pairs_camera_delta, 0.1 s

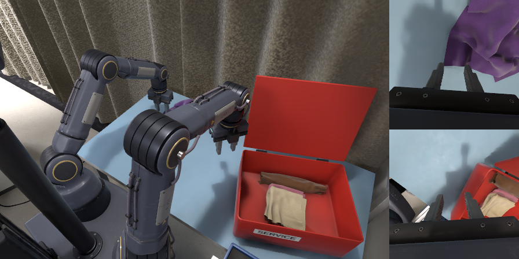R 105 64 832, 0 70 72, 95 -21 21, 41. L -159 -93 1223, 0 70 71, 94 25 -25, 38. Base. Camera 868, 0 -70 -72

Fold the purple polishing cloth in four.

R: position x=-21 y=-12 z=+28 rotation rx=-0.1 ry=+6.3 rz=+6.5 | L: position x=+0 y=+4 z=+4 rotation rx=+0.1 ry=+0.0 rz=+0.0 | base forward=+0 left=+0 turn_left=+0.0
